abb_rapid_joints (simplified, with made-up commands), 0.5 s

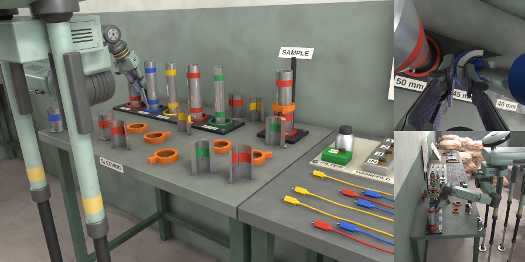R joints -99 90 75 110 86 76 150, 666 302 99, 45 -9 -89, 26 -94 22, 13. Torso joints 614. Base. Camera -286 -824 412, 71 62 -34, 64 -76 -5
MoveAbsJ [-98.5,89.8,75.5,109.9,85.6,76.3,150.0], v10, fine, tool0;
g_MoveTo 13.2;
Set_torso [614.3];
Set_base [0.0,0.0,0.0];

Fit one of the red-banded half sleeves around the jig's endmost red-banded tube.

MoveAbsJ [-100.5,93.1,71.4,111.7,80.8,80.1,146.0], v100, fine, tool0;
